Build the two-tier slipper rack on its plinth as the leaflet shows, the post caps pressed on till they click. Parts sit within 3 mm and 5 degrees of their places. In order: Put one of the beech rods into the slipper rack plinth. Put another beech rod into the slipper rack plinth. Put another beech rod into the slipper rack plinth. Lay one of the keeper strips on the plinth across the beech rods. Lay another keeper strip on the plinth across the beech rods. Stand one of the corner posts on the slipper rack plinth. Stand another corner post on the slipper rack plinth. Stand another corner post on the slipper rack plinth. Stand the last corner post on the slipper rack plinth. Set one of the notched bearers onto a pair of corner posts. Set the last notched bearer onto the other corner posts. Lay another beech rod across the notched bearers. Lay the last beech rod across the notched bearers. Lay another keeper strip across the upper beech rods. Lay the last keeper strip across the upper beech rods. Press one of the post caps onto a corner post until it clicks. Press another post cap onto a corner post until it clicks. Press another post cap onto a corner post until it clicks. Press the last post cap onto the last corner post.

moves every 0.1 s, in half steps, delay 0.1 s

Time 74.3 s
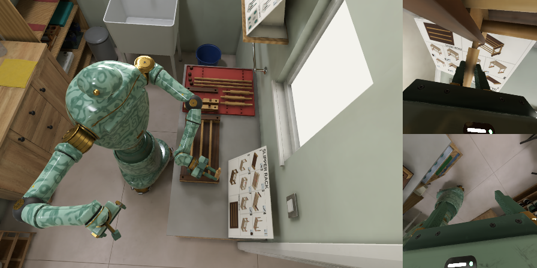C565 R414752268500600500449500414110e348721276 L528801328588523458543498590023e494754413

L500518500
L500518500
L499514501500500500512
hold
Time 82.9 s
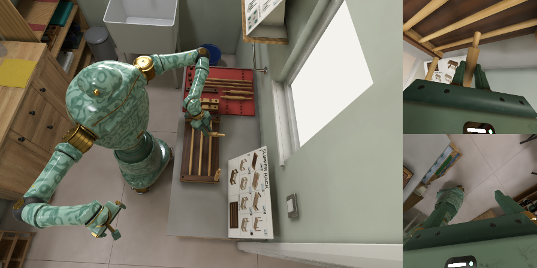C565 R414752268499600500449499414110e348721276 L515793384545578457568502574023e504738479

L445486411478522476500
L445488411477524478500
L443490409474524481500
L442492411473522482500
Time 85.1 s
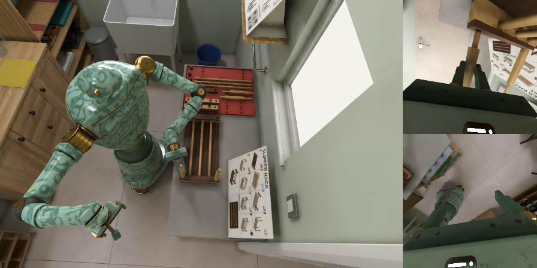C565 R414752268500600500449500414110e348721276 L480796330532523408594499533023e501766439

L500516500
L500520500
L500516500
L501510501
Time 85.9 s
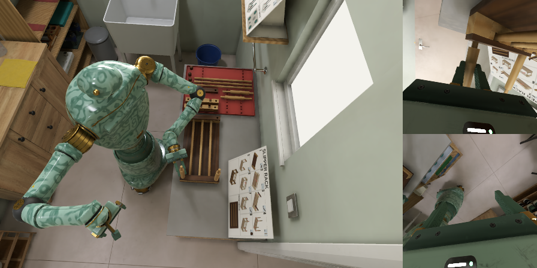C565 R415752268499600500449500414110e348721276 L480801330532524408594499533023e499769439

hold
L501508501
L501518501
L501520501
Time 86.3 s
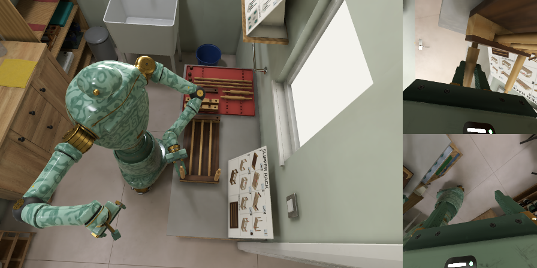C565 R414752268500600500449500414110e348721276 L480802330532524408594499533023e499769439

L501516501500500500512
hold
hold
L499500499
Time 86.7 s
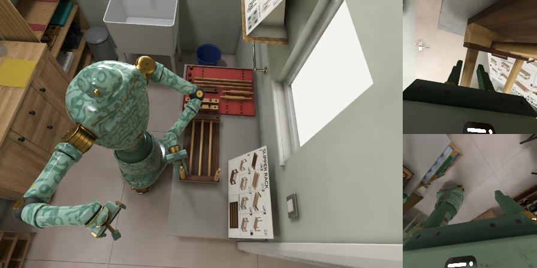C565 R415752268500600500449500414110e348721276 L481805330532524408594499533035e498771440

hold
hold
hold
L495494514
L489490531
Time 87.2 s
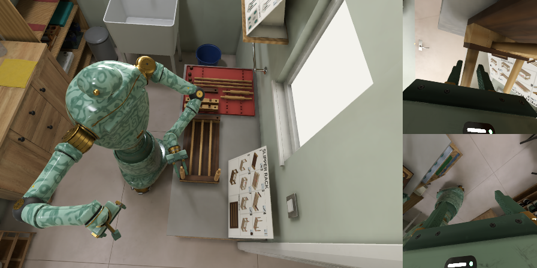C565 R415752268500600500449500414110e348721276 L481805330532524408594499533035e498771439

L487486543
L485486544
L489490531
L493494516
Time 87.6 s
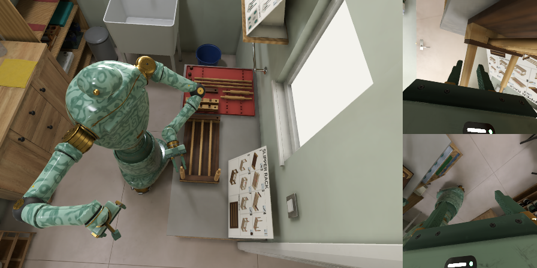C565 R414752268500600500449500414110e348721276 L478802337532524408594499533035e499771446

L497498506
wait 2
L499498501
hold
B498504499
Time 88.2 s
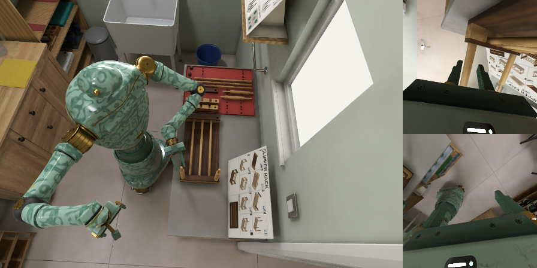C565 R414752268500600500449500414110e348721276 L477802340532524408594499533035e499771447

B494512498
B489521497
R500494508500500500500 B485529495
B481537494
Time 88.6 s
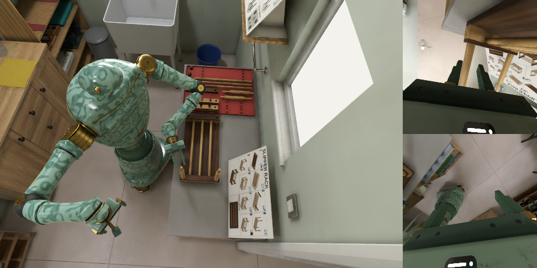C565 R414752273500600500449500414110e347721281 L477802344532524408595499533035e500771452

B479541493
B477545493
B476548493
B476548492
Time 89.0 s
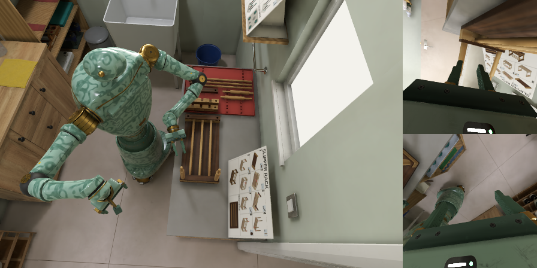C565 R413752292500600500447500415110e346721301 L477802362530524408595499531035e502771469

B477546492
B479542493
R499502496 B480538494
B484531495
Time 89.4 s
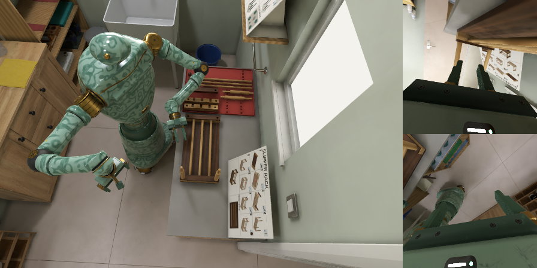C565 R412752311500600500445500416110e345721324 L477802380528524407596499529035e505771488

B488524497
B493515498
hold
hold
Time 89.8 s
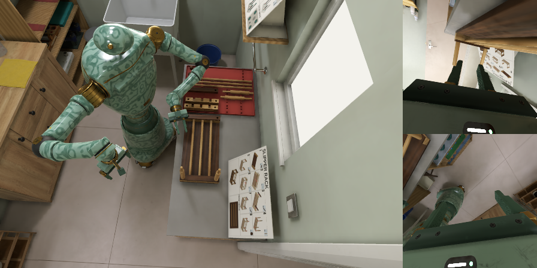C565 R412751325499600500444500417110e345721336 L478802393527523407596499527035e507771499

hold
hold
hold
hold
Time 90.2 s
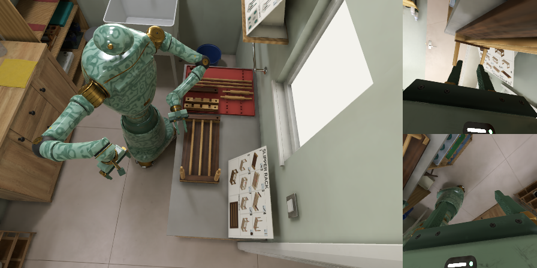C565 R411752325500600500444500417110e345721336 L478802392527524407596499527035e507771499

hold
hold
hold
L503488503501498501500
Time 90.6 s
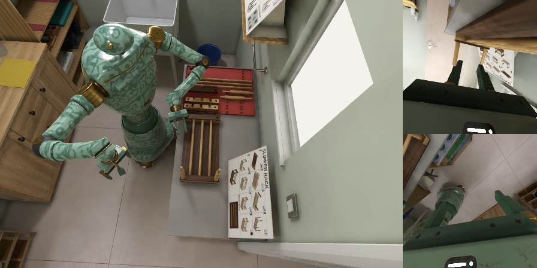C565 R412752325500600500444500417110e345721336 L478802392527524407596499527035e507771499

L509478508504496501500
L523482522511490505500
L540492536519484510500
L552498544523480511500
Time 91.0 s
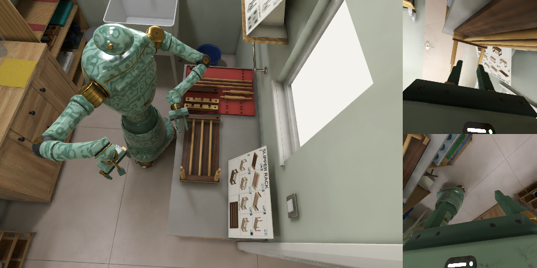C565 R412752325500600500444500417110e345721336 L480799395530528409595500531035e508769500

L556500548524478512500
L558498550526478514500e517458525
L556498551527478515500
L556498551527476515500
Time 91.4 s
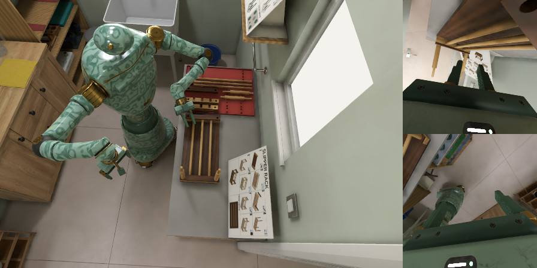C565 R412752325500600500444500417110e345721336 L492799405539546420589502545035e512762507

L556500551526476514500
L555500553526476514500
L556500554526476516500
L555500553524478518500
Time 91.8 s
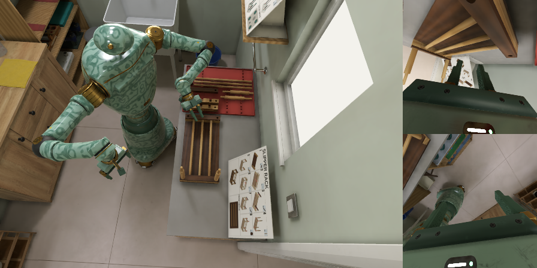C565 R412752325500600500444500417110e345721336 L504799416546564438580501560035e514754512

L555502553523476519500
L552502553522476521500
L552502553520476522500
L552504553520476522500
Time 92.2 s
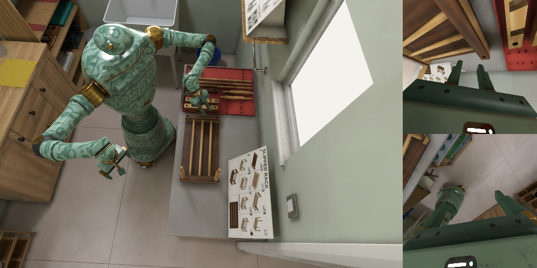C565 R412752325500600500444500417110e345721336 L515799427544579458569500573035e515747518

L550506551519478524500
L548506551517478525500
L548506551516478524500
L548508551516478524500
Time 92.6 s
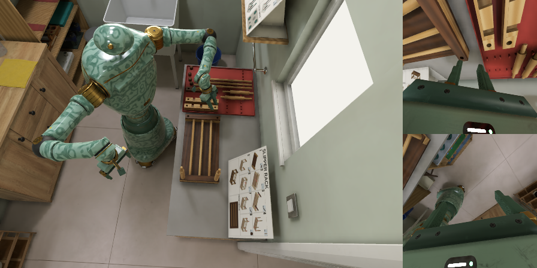C565 R412752325500600500444500417110e345721336 L526800439534591476555501583035e515742523

L548510551515476525500
L546510550510476527500
L548510551509478528500
L546512550509478528500e500492500
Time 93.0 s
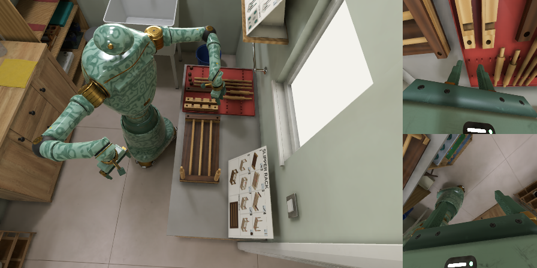C565 R412752325500600500444500417110e345721336 L536802449519598490540501592035e514740526

L545512549509478528500
L545510546509478528500
L545512549509478528500
L543512547508478527500
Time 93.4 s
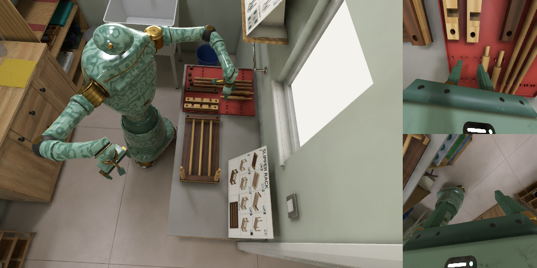C565 R412752325500600500444500417110e345721336 L545804459501600497526503597035e515740525

L540510545506480525500
L532514533506484520500
L520518522504488513500
L510520513503494506500
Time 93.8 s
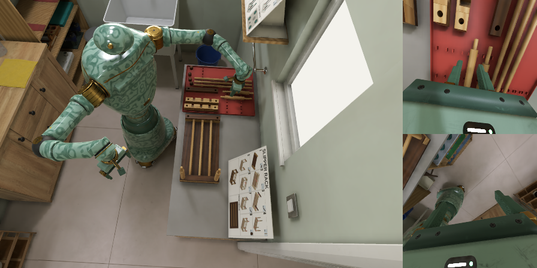C565 R412752325500600500444500417110e345721336 L555807469480598501509501600035e515742519

L504518507
L501510501
hold
hold
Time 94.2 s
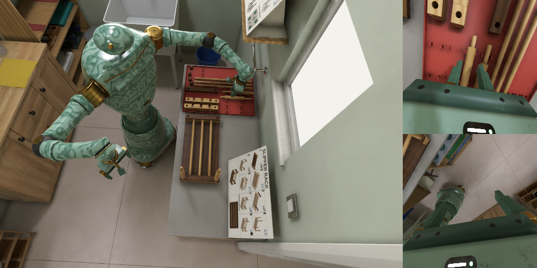C565 R412752325500600500444500417110e345721336 L556811470477597501506500600035e515744516

hold
hold
L497518500
L497536500
L497544500
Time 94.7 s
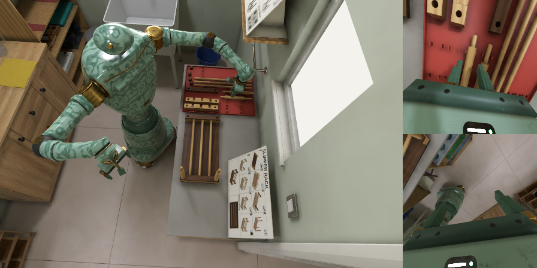C565 R412752325500600500444500417110e345721336 L556812470477597501506500600035e515744516

L500540500
L499536501
L499530501
L500518500
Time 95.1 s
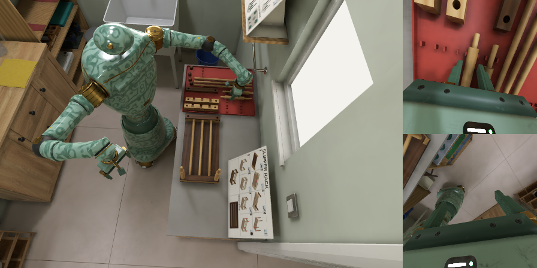C565 R412752325499600500444500417110e345721336 L556821470477597501506500600035e515749514

hold
hold
L499498501500500500466
hold
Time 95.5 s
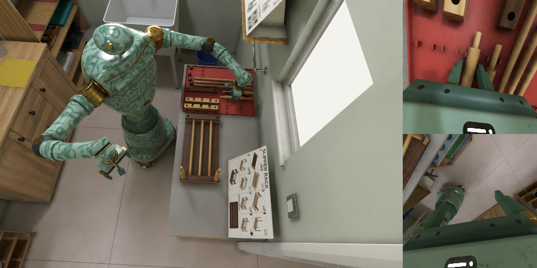C565 R412752325499600500444500417110e345721336 L556824470477597501506500600035e515751514

hold
hold
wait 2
L500474500
L499448499501500499500e505468515
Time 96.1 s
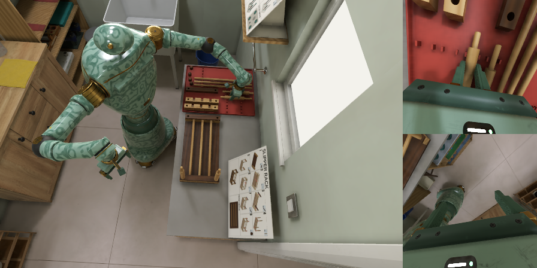C565 R412752325499600500444500417110e345721336 L556824470477597501506500600023e515751514

L497434494501498493500e505458524
L493434487501496487500e501460531
L491446478500494477500e501466528
L487466471499492472500
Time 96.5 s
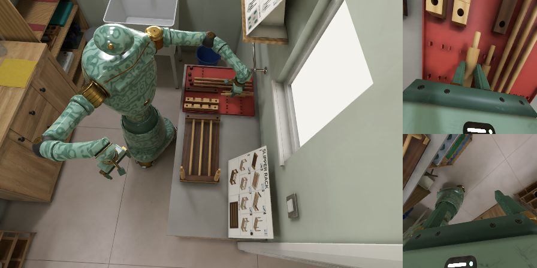C565 R412752325499600500444500417110e345721336 L556811469483598502504499600023e515743519

L484472465499492466500
L482474464501492465500
L484472462501492465500
L482472464499492466500
